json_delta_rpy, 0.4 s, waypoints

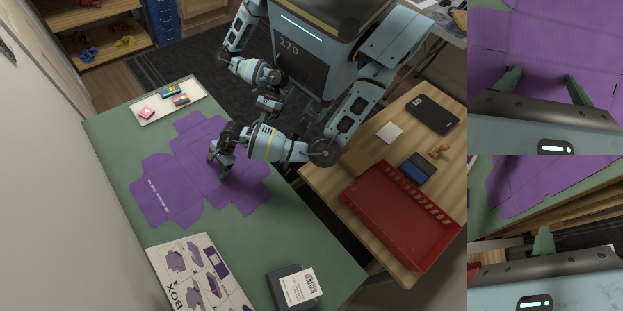R 270 21 45, 61 28 -74, -8 -91 -41, 0. L 556 46 18, 36 -4 -93, -11 -99 0, 89. Base. Camera 789 378 857, -34 -34 -87, -75 66 4

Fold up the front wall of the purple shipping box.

{"right": {"position": {"x": 0.4, "y": 0.3, "z": 0.1}, "rotation": {"roll": 0.0, "pitch": 0.1, "yaw": 0.1}}, "left": {"position": {"x": -39.0, "y": 38.5, "z": -7.9}, "rotation": {"roll": -0.3, "pitch": 1.1, "yaw": 0.5}, "grip": 0.82}, "base": {"forward": -0.1, "left": -0.1, "turn_left": 0.0}}
